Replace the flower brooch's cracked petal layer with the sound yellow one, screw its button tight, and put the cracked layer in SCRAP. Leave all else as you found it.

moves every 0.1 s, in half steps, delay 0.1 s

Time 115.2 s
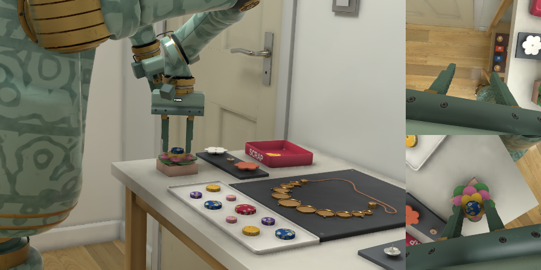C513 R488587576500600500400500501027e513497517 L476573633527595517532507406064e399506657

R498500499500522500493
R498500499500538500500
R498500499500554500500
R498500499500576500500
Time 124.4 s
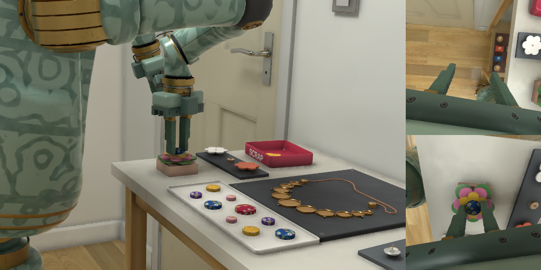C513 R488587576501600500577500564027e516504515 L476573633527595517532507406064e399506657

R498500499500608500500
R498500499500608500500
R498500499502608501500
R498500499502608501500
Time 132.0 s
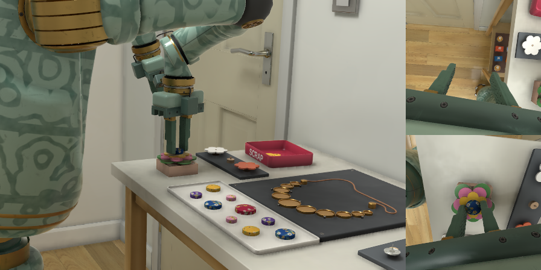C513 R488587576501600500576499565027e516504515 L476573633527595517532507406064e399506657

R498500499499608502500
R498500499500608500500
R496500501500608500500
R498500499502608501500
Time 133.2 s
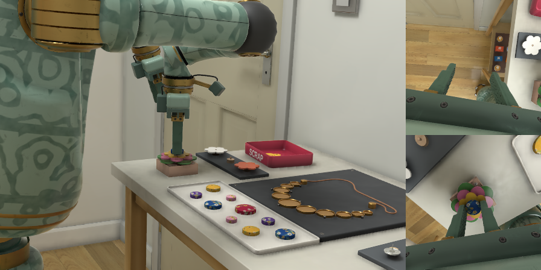C513 R488587576501600500494500400027e518516512 L476573633527595517532507406064e399506657

R498500499502606501500
R498500499502608501500
R498500499499608502500
R498500499499608502500
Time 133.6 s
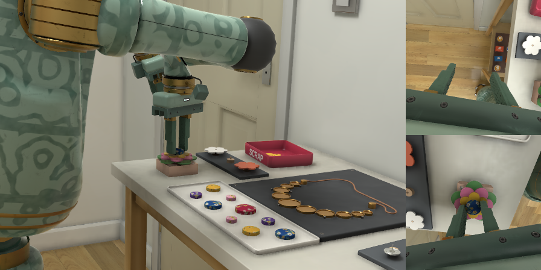C513 R488587576501600500426501433027e518522511 L476573633527595517532507406064e399506657

R498500499500602500500
R498500499500566500500
R496500499500526500500
hold
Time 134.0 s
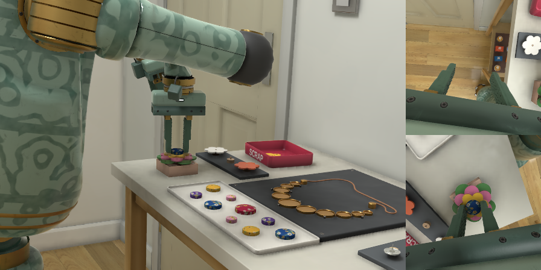C513 R488588576500600500401500484027e517528510 L476573633527595517532507406064e399506657

hold
R498500499500488500511
R498500499500474500500
R498498499500460500500
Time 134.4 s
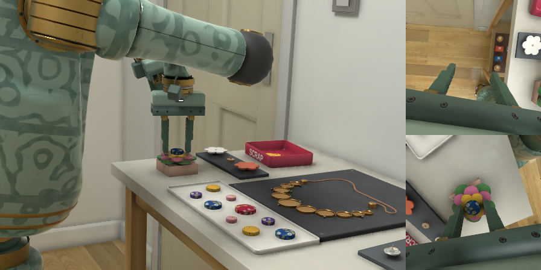C513 R488588576501600500402500479038e517528510 L476573633527595517532507406064e399506657

R500498500500448500500
R501498498500424500500
R501496498499404502500
R500496500500394500500
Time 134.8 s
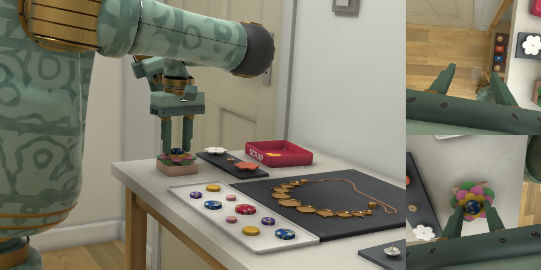C513 R488587576500600500421500439038e518524510 L476573633527595517532507406064e399506657

R498498499500392500500
R498500499500392500500
R500498500500394500500
R500498500500392500500
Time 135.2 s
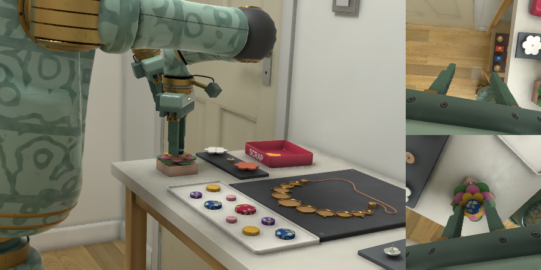C513 R488587576500600500496500400038e518517512 L476573633527595517532507406064e399506657

R499498497500392500500
R500498500500392500500
R500498500500392500500
R498500499500392500500
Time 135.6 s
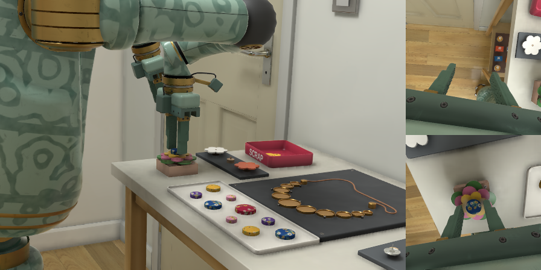C513 R488587576500600500559500419038e518513513 L476573633527595517532507406064e399506657

R498498499500392500500
R501500498499392502500
R500498500500392500500
R500500500500392500500
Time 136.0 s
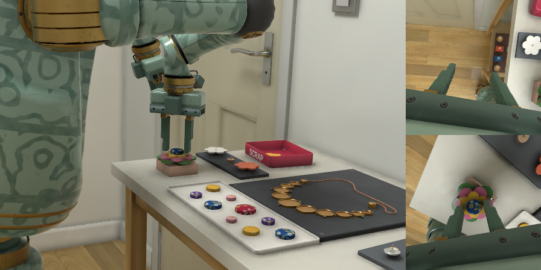C513 R488587575500600500599500484038e517508514 L476573633527595517532507406064e399506657

R500498500500392500500
R499498497500392500500
R498498499500394500500
R498500499500392500500
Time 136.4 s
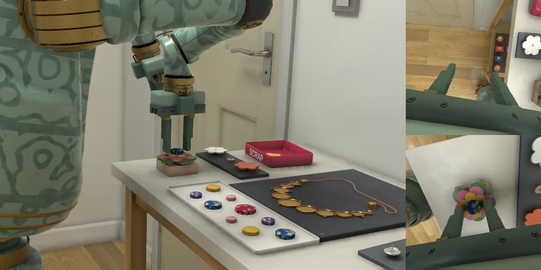C513 R488587576500600500576500565038e516503515 L476573633527595517532507406064e399506657

R500498500500392500500
R500498500500392500500
R501500498499392502500
R500500500500392500500
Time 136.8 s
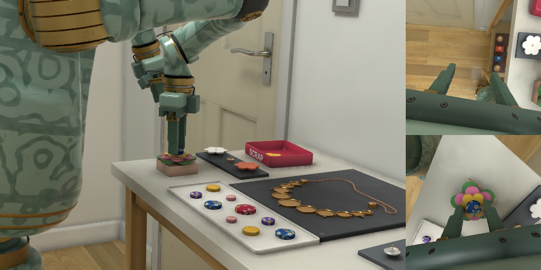C513 R488587576500600500518500598038e515501516 L476573633527595517532507406064e399506657

R500498500500392500500
R498498499500392500500
R498500499500392500500
R500500500500392500500
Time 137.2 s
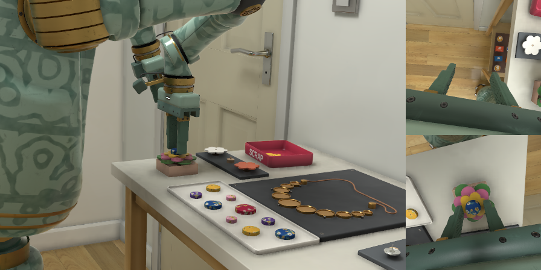C513 R488587576500600500444500583038e514499517 L476573633527595517532507406064e399506657

R501500498500392500500
R501500498498392499500
R498500499500400500500
R500500500500434500500
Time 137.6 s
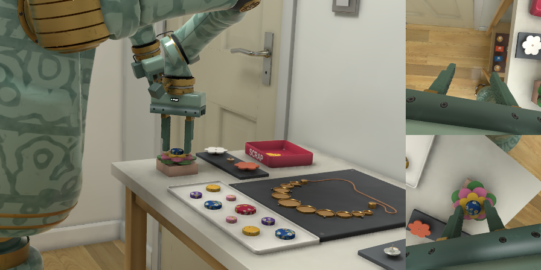C513 R488587576500600500402500520038e514497517 L476573633527595517532507406064e399506657

hold
hold
R498498499
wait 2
R500500500500510500483
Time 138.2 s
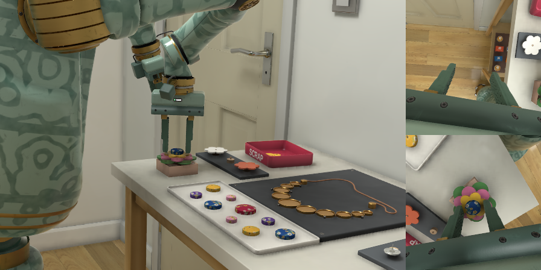C513 R488587576500600500400500500038e513497518 L476573633527595517532507406064e399506657

R500500500500524500500
R498500499500538500500
R498500499500552500500
R498500499500568500500
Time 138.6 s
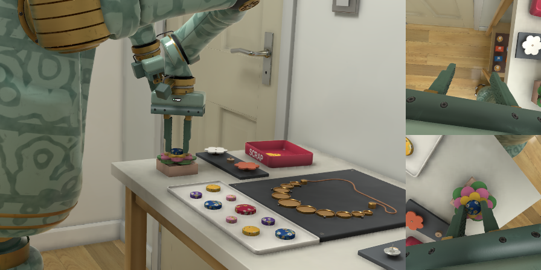C513 R488587576500600500401500516027e513497518 L476573633527595517532507406064e399506657

R498500499500582500490
R498500499500588500500
R498500499500590500500
R498500499500590500500e509516492
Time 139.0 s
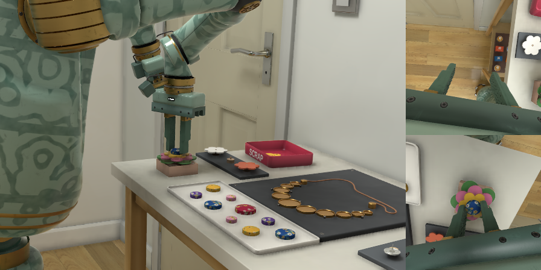C513 R488587576500600499424501565027e514498517 L476573633527595517532507406064e399506657

R498500499502590501500
R498500499502590501500
R498500499500590500500
R498500499500590500500
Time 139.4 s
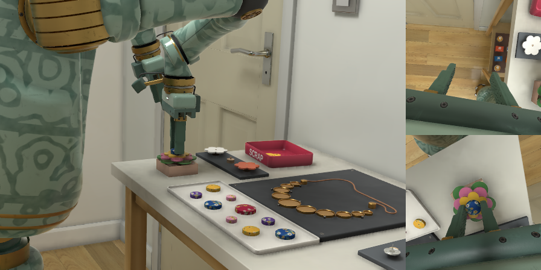C513 R488587576500600500486500599027e515501516 L476573633527595517532507406064e399506657

R498500499500590500500
R498500499500590500500
R498500499500590500500
R498500499502590501500
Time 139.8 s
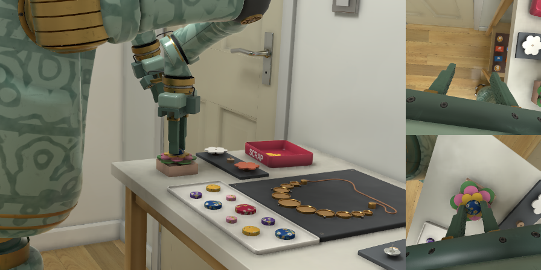C513 R488587576501600499542500591027e516502516 L476573633527595517532507406064e399506657

R498500499502590501500
R498500499500590500500
R496500499499590502500
R496500499499590502500
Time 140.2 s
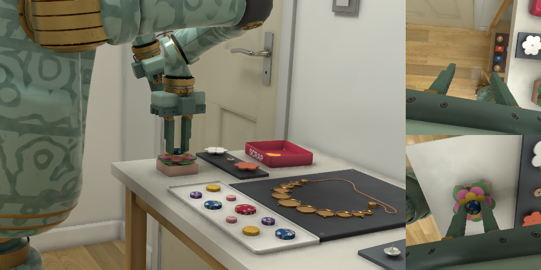C513 R488587576501600500588499547027e516505515 L476573633527595517532507406064e399506657

R496500499502586501500
R496500499500566500500
R498498499500488500500
hold
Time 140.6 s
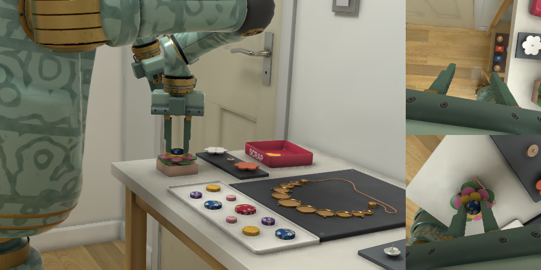C513 R488587576501600500600499492027e517507514 L476573633527595517532507406064e399506657

hold
hold
hold
R498498499500512500500
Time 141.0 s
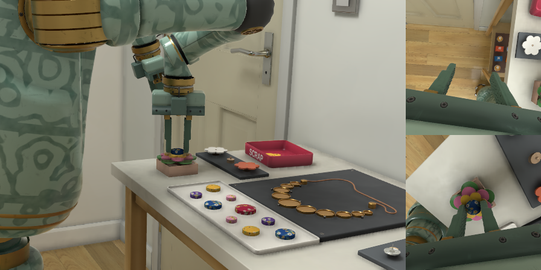C513 R488587576501600500600499507027e517506514 L476573633527595517532507406064e399506657

R498498499500528500500
R500500500500538500500
R498500499499538502500
R498500499500536500500
